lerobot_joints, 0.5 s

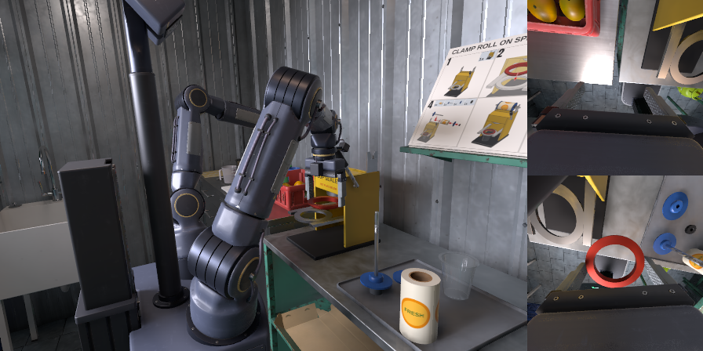R joints -31 33 8 83 -21 78 29, 436 8 220, 0 -1 -100, 28 -96 1, 105. L joints -5 13 -19 90 -16 73 -10, 433 359 211, 0 0 -100, -1 -100 0, 110. Torso joints 523. Base. Camera -87 -753 493, 39 90 -21, 91 -41 -6
{"right_j1.pos": -31.2, "right_j2.pos": 33.5, "right_j3.pos": 8.0, "right_j4.pos": 83.2, "right_j5.pos": -21.0, "right_j6.pos": 77.6, "right_j7.pos": 29.1, "right_grip.pos": 96, "left_j1.pos": -4.5, "left_j2.pos": 13.1, "left_j3.pos": -18.9, "left_j4.pos": 90.3, "left_j5.pos": -16.0, "left_j6.pos": 72.9, "left_j7.pos": -10.2, "left_grip.pos": 100, "t1.pos": 523.3, "forward.pos": 0.0, "left.pos": 0.0, "turn_left.pos": 0.0}

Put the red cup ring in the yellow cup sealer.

{"right_j1.pos": -38.7, "right_j2.pos": 52.4, "right_j3.pos": 7.2, "right_j4.pos": 66.4, "right_j5.pos": -20.6, "right_j6.pos": 76.8, "right_j7.pos": 47.6, "right_grip.pos": 90, "left_j1.pos": -4.5, "left_j2.pos": 13.1, "left_j3.pos": -18.9, "left_j4.pos": 90.3, "left_j5.pos": -16.0, "left_j6.pos": 72.8, "left_j7.pos": -10.2, "left_grip.pos": 100, "t1.pos": 523.9, "forward.pos": 0.0, "left.pos": -0.1, "turn_left.pos": 0.0}
